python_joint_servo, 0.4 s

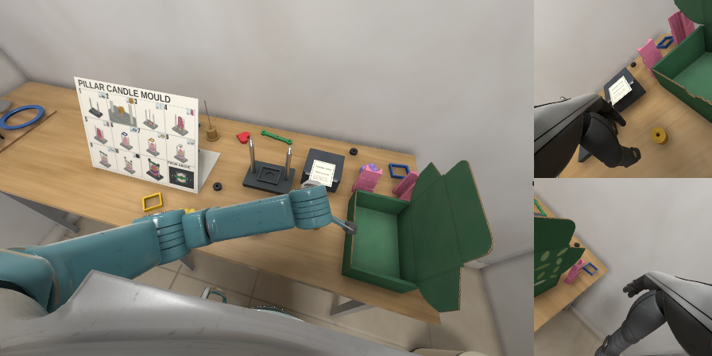R joints 9 53 23 109 57 -87 2, 429 -489 249, 0 0 -100, 100 0 0, 96, tips 15 -12 123, 21 106 124, 4 106 125. L joints 37 5 -67 100 -1 -94 68, 415 -34 84, 0 0 -100, -100 0 0, 29, tips 15 -16 124, 15 -77 125, 6 -43 75. Torso joints 390. Base. Head 12 54. Camera 114 16 617, 58 13 -81, 22 -98 0
right.servo_j([0.149, 0.928, 0.409, 1.900, 0.986, -1.524, 0.033])
right.gripper.move(0.096)
right.move_thumb(0.015, -0.012, 0.123)
right.move_index(0.021, 0.106, 0.124)
right.move_middle(0.004, 0.106, 0.125)
left.servo_j([0.652, 0.085, -1.178, 1.743, -0.024, -1.641, 1.181])
left.gripper.move(0.029)
left.move_thumb(0.015, -0.016, 0.124)
left.move_index(0.015, -0.077, 0.125)
left.move_middle(0.006, -0.043, 0.075)
torso.move(0.390)
base.move(0.000, 0.000, 0.000)
head.move(0.217, 0.939)

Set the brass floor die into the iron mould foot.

right.servo_j([0.149, 0.927, 0.409, 1.899, 0.986, -1.523, 0.032])
left.servo_j([0.654, -0.004, -1.233, 1.595, -0.059, -1.575, 1.237])
